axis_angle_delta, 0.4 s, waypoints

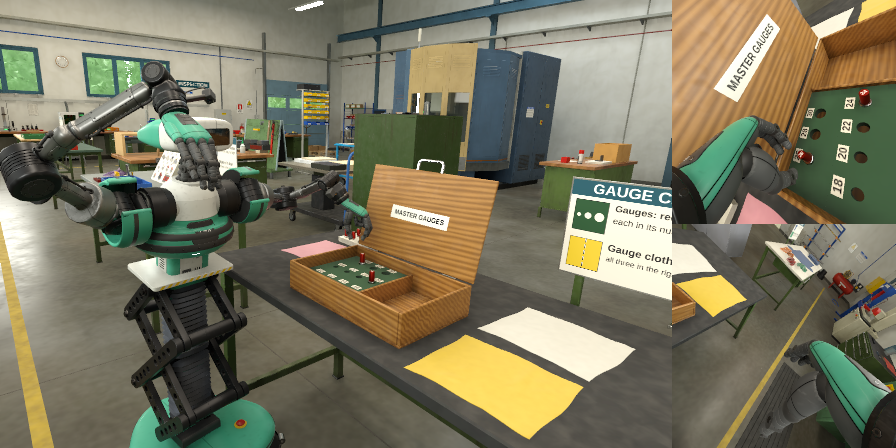R 470 -210 441, 0 0 -100, 100 0 0, 96, tips 15 -12 123, 21 106 124, 4 106 125, -13 107 122, -28 104 102. L 345 476 159, 1 1 -100, -81 -58 -2, 29, tips 16 -25 125, 24 -68 125, 6 -68 125, -10 -40 66, -21 -39 59. Base. Camera 1242 -667 573, -64 73 -25, 75 66 3

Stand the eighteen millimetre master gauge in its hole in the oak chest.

right position: 0.0 0.0 0.0; rotation: 0.36 -0.93 -0.01 0.1
left position: -7.8 0.3 5.0; rotation: -0.07 0.06 -1.00 8.8; thumb: 0.0 0.0 0.0; index: 0.0 0.1 0.0; middle: 0.0 0.1 0.0; ring: 0.0 0.0 0.0; little: 0.0 0.0 -0.1
base: 0.0 0.0 0.0
